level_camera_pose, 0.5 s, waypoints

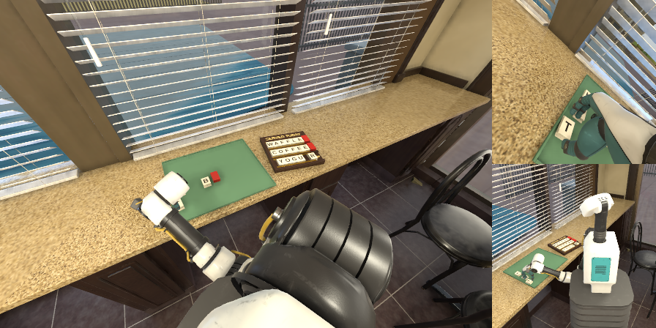R -272 619 401, 0 100 0, -54 0 84, 48, tips 15 15 124, 24 78 125, 6 79 126, -10 40 66, -22 39 60. Base. Head -56 46. Camera 677, 0 72 69, 100 0 0
R432655350500600500446500584048t500500500i500500500m500500500r500500500l500500500 B500500500 E500500

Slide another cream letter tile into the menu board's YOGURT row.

R432656352500600500446500584049 E501500
